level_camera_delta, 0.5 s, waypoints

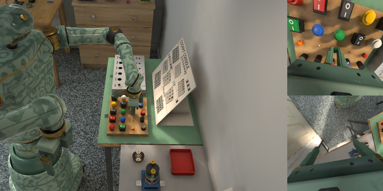R -223 710 473, 0 100 0, 26 0 97, 110. L -1 949 908, 0 100 2, -2 -2 100, 13. Base. Camera 969, 4 68 73, 100 -5 0

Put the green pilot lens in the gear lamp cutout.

R500500500 L502443542500500500488 B500500500
